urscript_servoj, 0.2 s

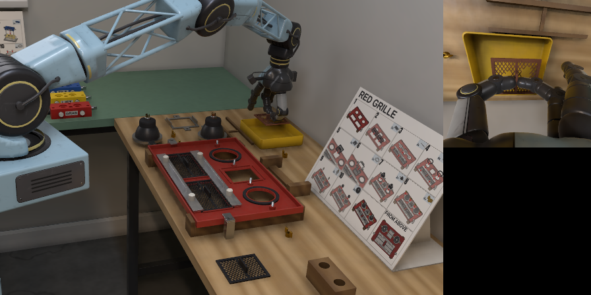R joints 0 70 27 48 -23 64 -54, 967 179 32, 3 8 -100, 29 95 8, 0, tips 0 -14 157, 30 95 176, 0 9 160, -30 95 176. Torso joints 488. Camera -332 -1118 728, 59 70 -41, 78 -62 6
servoj([0.0019, 1.2171, 0.4669, 0.8333, -0.4086, 1.1209, -0.9360])
rq_move(255)
set_thumb([0.000, -0.014, 0.157])
set_index([0.030, 0.095, 0.176])
set_middle([0.000, 0.009, 0.160])
set_ring([-0.030, 0.095, 0.176])
set_torso([0.488])

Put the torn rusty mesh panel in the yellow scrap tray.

servoj([0.0083, 1.2165, 0.4611, 0.8764, -0.4108, 1.0799, -0.9271])
set_thumb([0.000, -0.012, 0.156])
set_middle([0.000, 0.003, 0.157])
